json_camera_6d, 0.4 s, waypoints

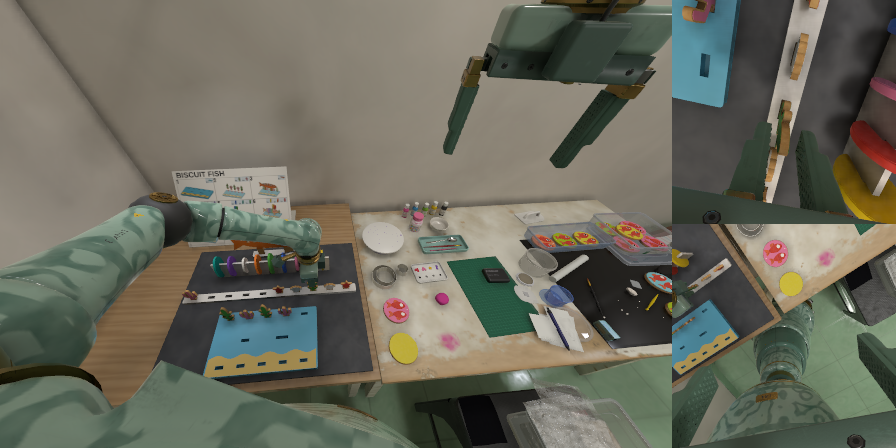R 200 -90 264, 0 70 71, 96 19 -18, 110. L -77 175 711, -1 70 71, -8 -71 70, 21. Base. Camera 720, 0 -70 -71
{"right": {"position": [0.200, -0.090, 0.264], "rotation": [0.263, -0.688, 0.677, 0.965, 0.188, -0.184], "gripper": 0.110}, "left": {"position": [-0.077, 0.175, 0.711], "rotation": [-0.997, 0.055, -0.062, -0.083, -0.710, 0.699], "gripper": 0.021}, "base": [0.000, 0.000, 0.000]}

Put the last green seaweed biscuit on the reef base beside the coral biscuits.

{"right": {"position": [0.199, -0.089, 0.264], "rotation": [0.263, -0.688, 0.676, 0.965, 0.188, -0.184], "gripper": 0.110}, "left": {"position": [-0.077, 0.178, 0.714], "rotation": [-0.997, 0.059, -0.058, -0.083, -0.711, 0.698], "gripper": 0.021}, "base": [0.000, 0.000, 0.000]}
